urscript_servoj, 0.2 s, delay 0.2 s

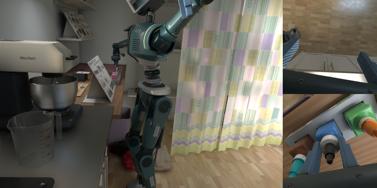R joints 89 123 -110 74 -83 70 165, 61 -729 962, 0 0 -100, 58 81 0, 32. L joints 27 141 -28 81 -63 115 -59, 143 607 1384, -29 13 -95, 42 91 0, 110. Torso joints 499. Base. Camera 533 1240 1321, -34 -89 -30, -94 34 5
servoj([1.5495, 2.1512, -1.9190, 1.2941, -1.4544, 1.2204, 2.8830]) # right
rq_move(181) # right
servoj([0.4758, 2.4623, -0.4828, 1.4079, -1.1042, 2.0125, -1.0252]) # left
rq_move(0) # left
set_torso([0.499])
set_base([0.000, 0.000, 0.0000])

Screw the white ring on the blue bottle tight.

servoj([1.5478, 2.1518, -1.9184, 1.2960, -1.4516, 1.2185, 2.8950]) # right
rq_move(205) # right
set_base([0.000, 0.000, -0.0001])
